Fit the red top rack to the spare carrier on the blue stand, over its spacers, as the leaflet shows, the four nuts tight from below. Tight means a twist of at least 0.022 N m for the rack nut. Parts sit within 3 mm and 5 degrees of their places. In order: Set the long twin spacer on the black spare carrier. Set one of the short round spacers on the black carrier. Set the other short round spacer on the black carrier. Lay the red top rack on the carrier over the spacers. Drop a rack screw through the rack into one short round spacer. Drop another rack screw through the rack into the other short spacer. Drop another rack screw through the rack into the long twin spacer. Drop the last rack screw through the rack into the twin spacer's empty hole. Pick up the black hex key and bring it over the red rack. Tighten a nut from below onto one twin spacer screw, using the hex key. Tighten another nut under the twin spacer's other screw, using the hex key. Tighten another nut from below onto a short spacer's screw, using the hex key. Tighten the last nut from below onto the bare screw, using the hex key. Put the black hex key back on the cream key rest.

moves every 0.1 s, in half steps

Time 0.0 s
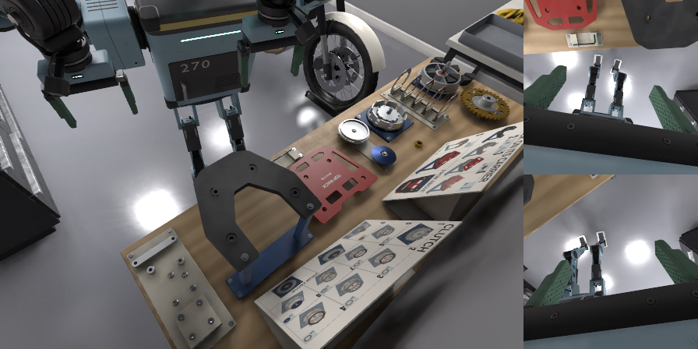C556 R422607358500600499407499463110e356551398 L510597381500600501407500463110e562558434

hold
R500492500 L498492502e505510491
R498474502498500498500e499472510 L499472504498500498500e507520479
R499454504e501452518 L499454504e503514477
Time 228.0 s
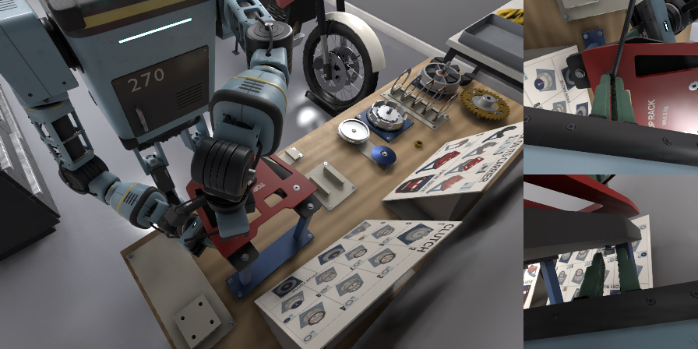C556 R490653305577457453448499415018e379671366 L490635307500600500463500593005e508582382

L500500502500388502500
R502496500 L500500500500388500500e498494502
L498500500500386500500
L498500500500384500500
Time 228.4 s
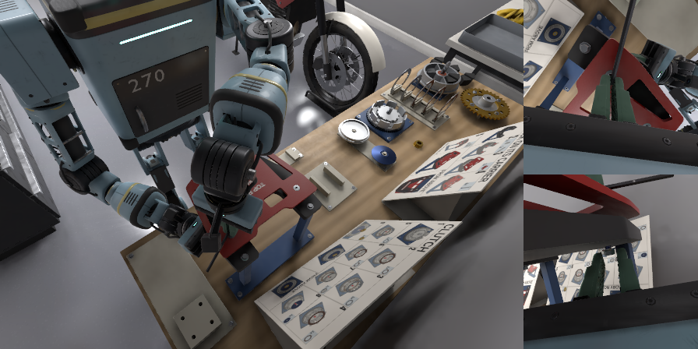C556 R490653305577457454448499415018e379671366 L490635307500600500405500532005e508581382

L498502500500384502500e498496500
L500500500500384502500
L500500500500384500500
L500500500500384500500
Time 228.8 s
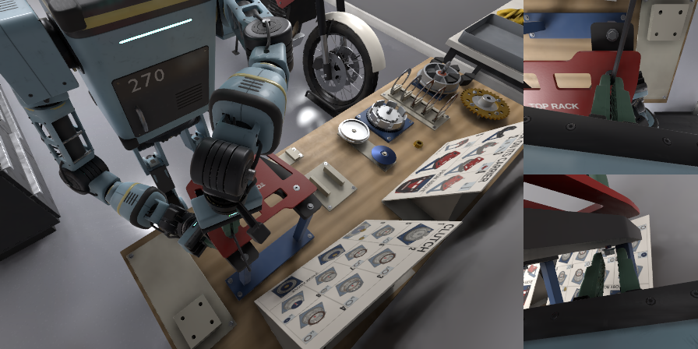C556 R490653305577457453448499415018e379671366 L490635307500600500415500447005e507580382

L500500500500384502500e498494500
L500500500500384502500
L500500500500382500500
L500502498500382500500e498494500
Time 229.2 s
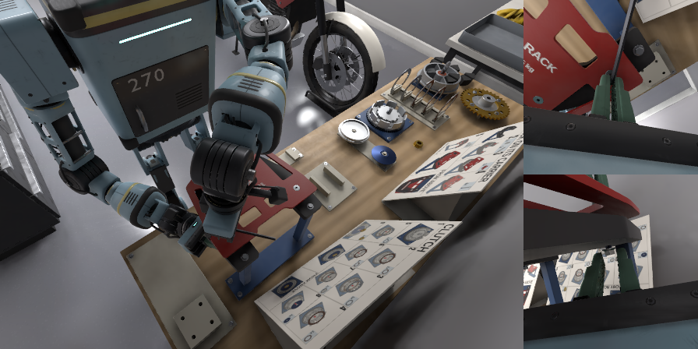C556 R490653305577457453448499415018e379671366 L490635307500600500488500401005e507580382

L500500498500384500500
L500500500500406500500
L500500500500452500500
hold
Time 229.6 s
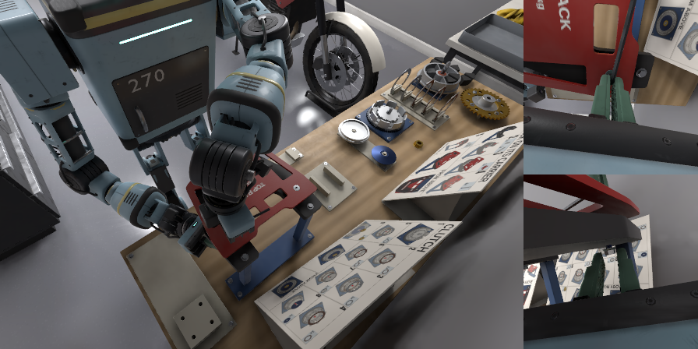C556 R490653305577457453448499415018e379671366 L490635307500600501551500414005e506579382

hold
R500500500500500500482 L500500500500550500500
L500500500500600500500e502500502
L500500500500614500500
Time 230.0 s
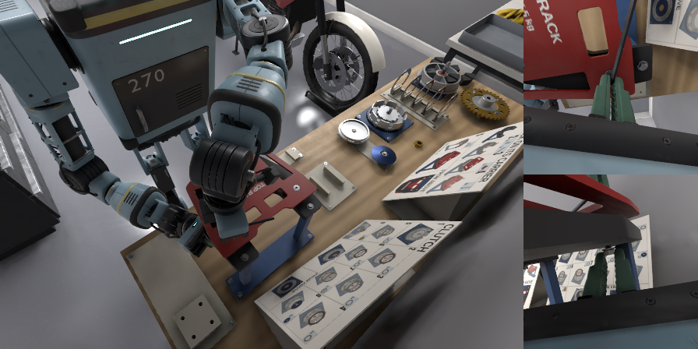C556 R490653305577457453448499415012e379671366 L490635307500600500516500401005e507579382

L500500500500614500500
L500500500500616500500
L500500502500618500500e502500502
L500500502500616500500
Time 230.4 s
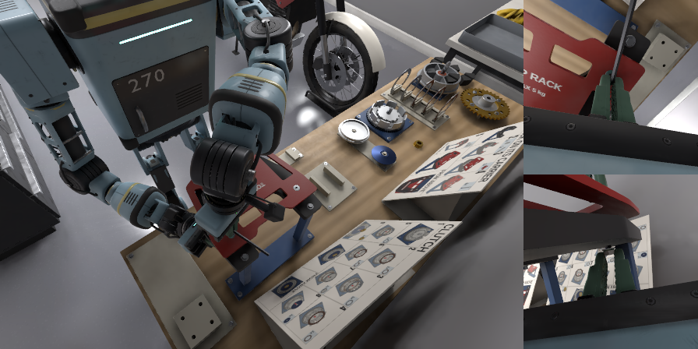C556 R490653305577457453448499415011e379671366 L490635307500600500434500425005e507580382

L500500500500616500500
L500502500500616500500
R500500500 L500500500500618498500e502498500
L500500500500614498500
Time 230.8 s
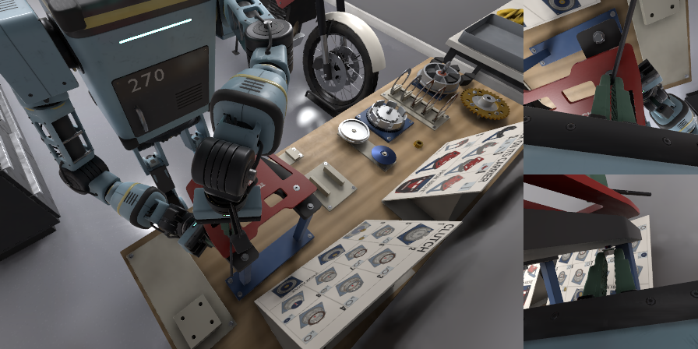C556 R490653305577457453448499415011e379671366 L490635307500600500400500504005e508581382

L500500500500612498500
L500500500500612500500
L500500500500610500500e498500500
L500500500500612500500
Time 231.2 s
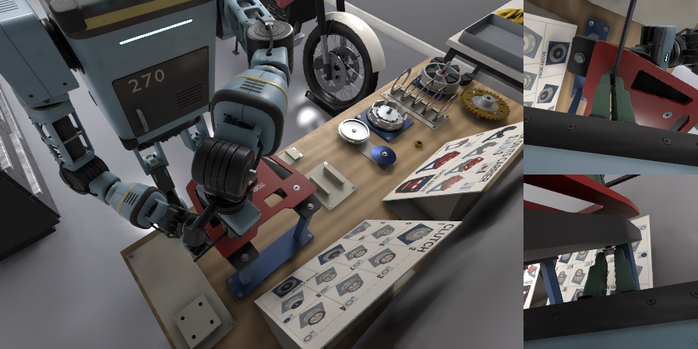C556 R490653305577457453448499415011e379671366 L490635307500600500437500578005e508581382

L500500500500612498500
L500502500500610498500
R500500500 L500500500500612498500e500498500
L500500500500612500500
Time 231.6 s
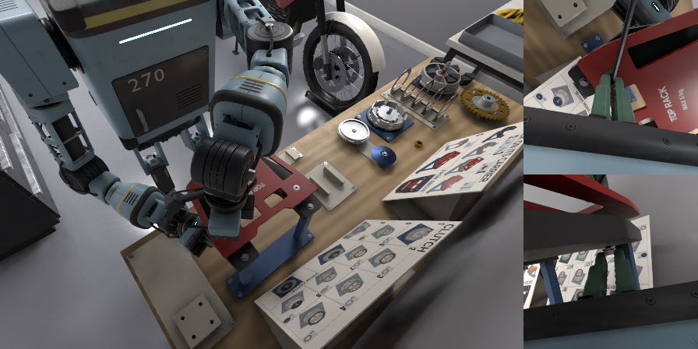C556 R490653305577457454448499415011e379671366 L490635307500600500517500598005e508582382

L500500500502610500500
L500500500502612500500
L500500500500612500500e500498500
L500500500500610500500
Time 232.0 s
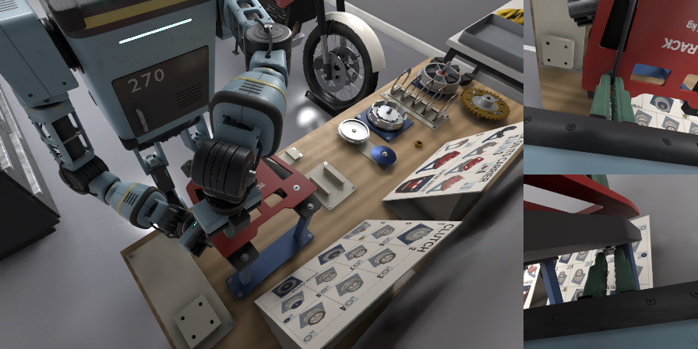C556 R490653305577457454448499415011e379671366 L490635307500600500586500552005e507582382

L500500500500610498500
L500500500500594500500
L500500500500550500500
L500500500500514500500
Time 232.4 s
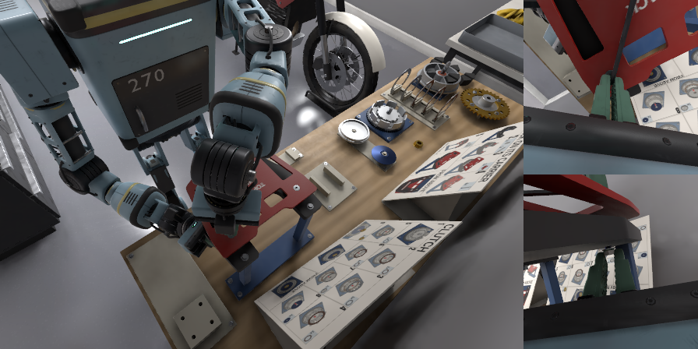C556 R490653305577457454448499415011e379671366 L490635307500600500600500491005e507583382

hold
hold
R500500500500500500510 L500500500500454500500e502492502
R500500500500500500507 L502500500500406500500
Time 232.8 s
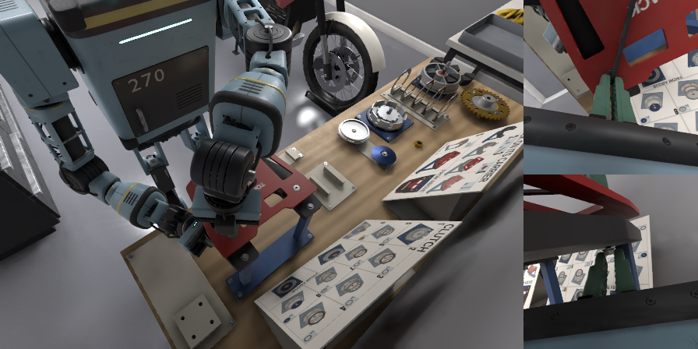C556 R490653305577457453448499415013e379671366 L490635307500600500600500504005e507583382

L502500500500390500500
R500498500 L500500500500390500500
L500500502500390500500e502494502
L500500502500390500500
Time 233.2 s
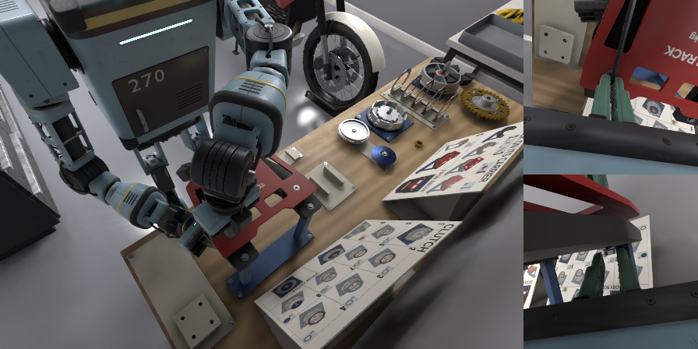C556 R490653305577457454448499415018e379672366 L490635307500600500564500577005e508582382

L500500502500388502500
L500500500500388502500
L500500500500390500500e498494500
L500502502500390500500
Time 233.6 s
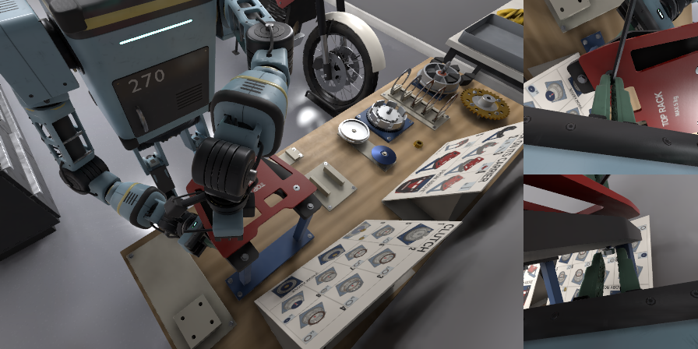C556 R490653305577457454448499415018e379672366 L490635307500600500484500599005e508582382

L500500502500390500500
L500500500500388502500e498496500
L500500500500388502500
L498500500500386500500
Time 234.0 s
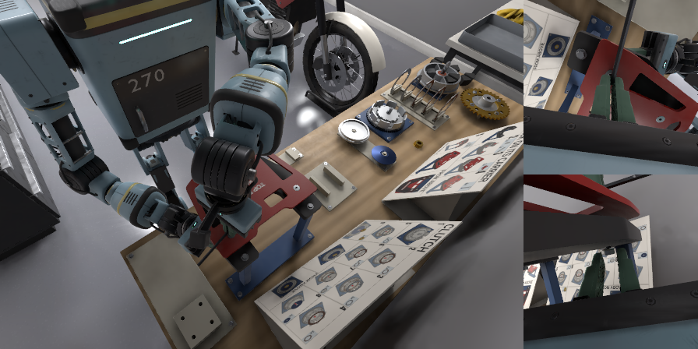C556 R490653305577457454448499415018e379671366 L490634307500600500415500553005e508581382

L498502500500384500500e498496500
L498500500500384502500
L500500500500384502500
L500502500500384502500e498496500
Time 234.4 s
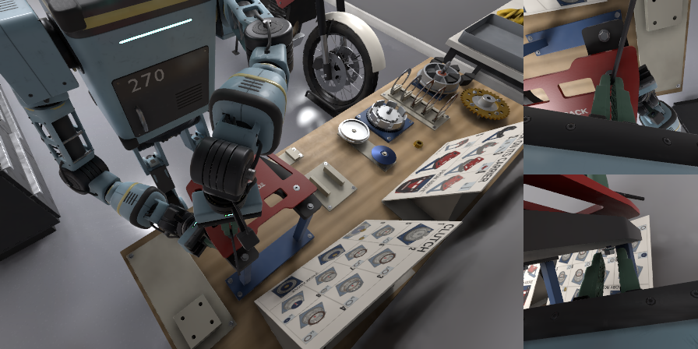C556 R490653305577457453448499415018e379671366 L490635307500600500405500467005e508581382

L498500500500382502500
L500500500500382500500
L500502498500384500500e498496498
L500500498500384502500
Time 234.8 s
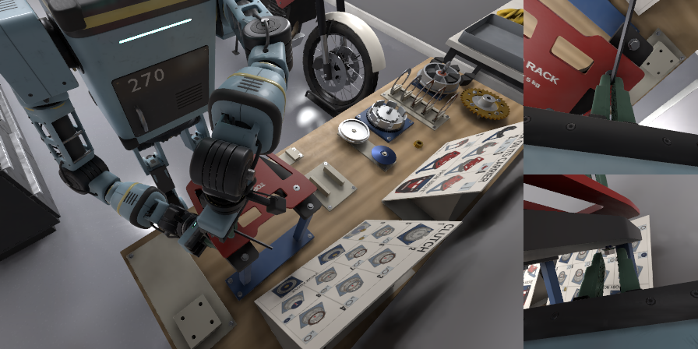C556 R490653305577457453448499415018e379671366 L490635307500600500466500406005e507580382

L500500498500384502500
L500500500500384500500e498494500
L500500500500406500500
L500500500498452500500
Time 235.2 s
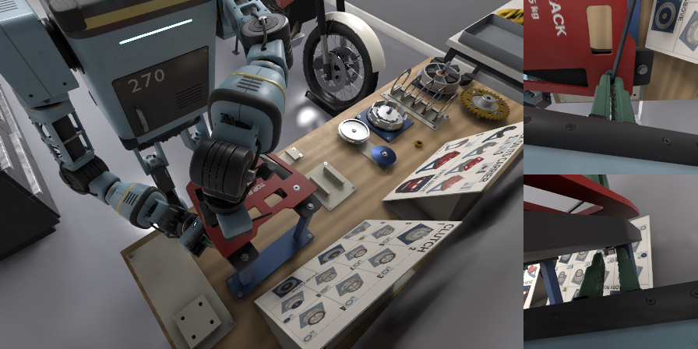C556 R490653305577457454448499415018e379671366 L490635307500600501546500411005e506579382

L500502500500486500500
L500500500500498500500
hold
hold
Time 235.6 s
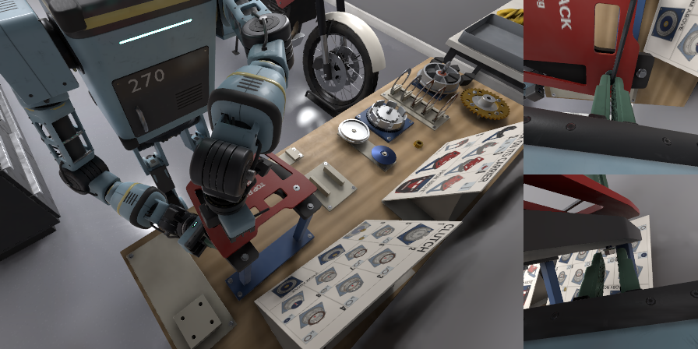C556 R490653305577457453448499415018e379671366 L490635307500600500551500414005e507579382

R500500500500500500482 L500500500500550500500
L500500500500600500500e498502500
R500500500 L500500500500614500500
L500500500500614498500
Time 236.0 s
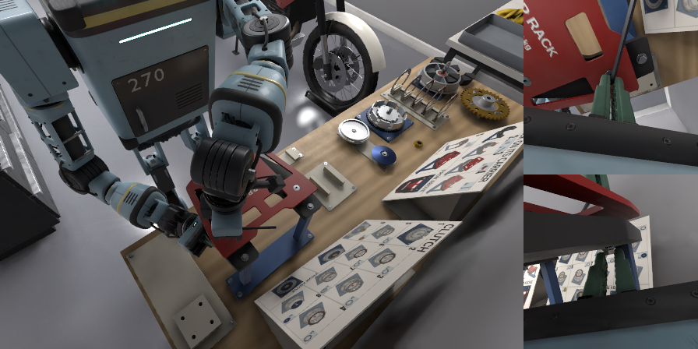C556 R490652305577457454448499415012e379671366 L490634307500600500494500400005e507579382

L500502500500616500500
L500500500500616500500e502500500
L500500500500616498500
L500500500500616498500
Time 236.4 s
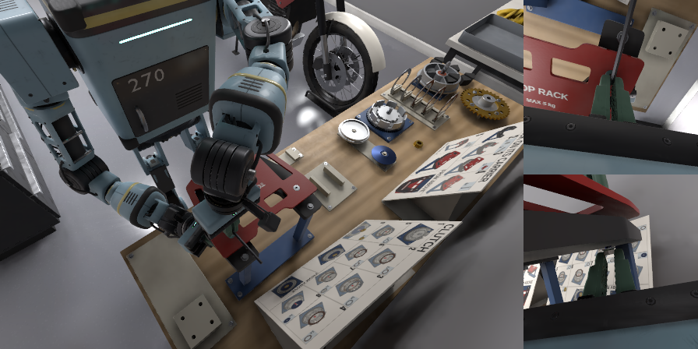C556 R490653305577457453448499415011e379671366 L490635307500600500419500442005e507580382

L500500500500616500500
L500500500500616500500e502500500
L500500500500614500500
L500500500500612498500
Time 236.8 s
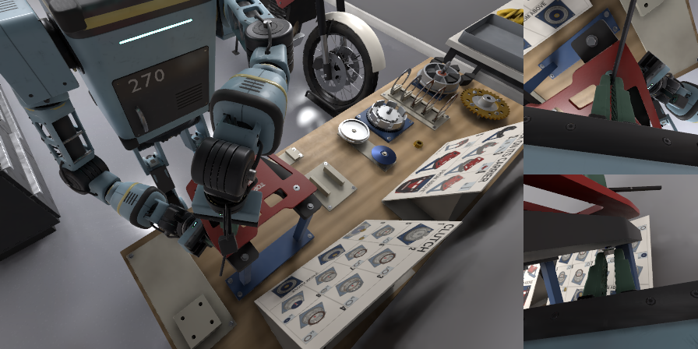C556 R490653305577457453448499415011e379671366 L490635307500600500403500525005e508581382

L500500500500610498500e500500500
R500500500 L500500500500610500500
L500500500500612500500
L500500500500612498500
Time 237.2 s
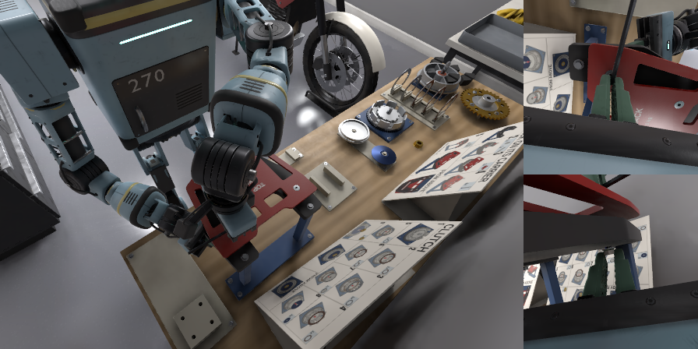C556 R490653305577457453448499415011e379671366 L490635307500600500455500589005e508582382

L500500500500612498500e498498500
R500500500 L500500500500610500500
L500500500500610500500
L502502500500612500500
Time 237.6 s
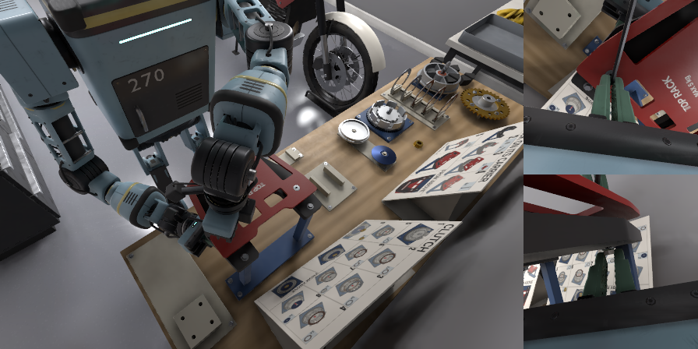C556 R490652305577457454448499415011e379671366 L490635307500600500537500593005e508582382

L500500500500612498500e498498498
L500500500500610498500
L500500500500610498500
R500500500 L500500498500612500500
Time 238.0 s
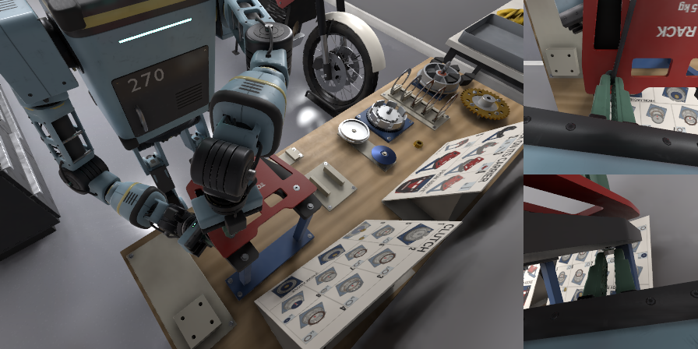C556 R490652305577457453448499415011e379671366 L490635307500600500594500533005e507583382

L500500500500594500500e499498496
L500500500500550500500
L500500500500514500500
hold
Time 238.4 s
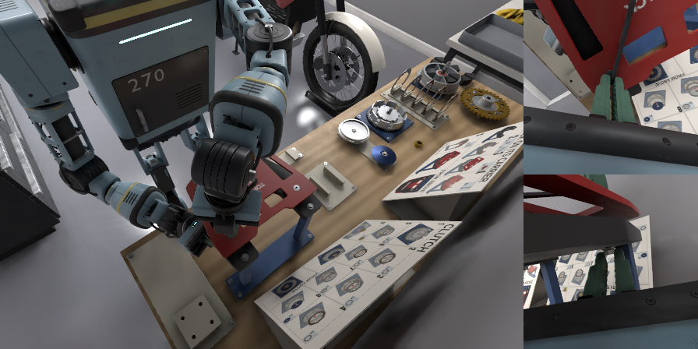C556 R490652305577457453448499415011e379671366 L490635307500600500599500490005e507583382

hold
R500500500500500500510 L500500500500452500500
R500500500500500500507 L500500500500406500500
L502500500500390500500e500496500
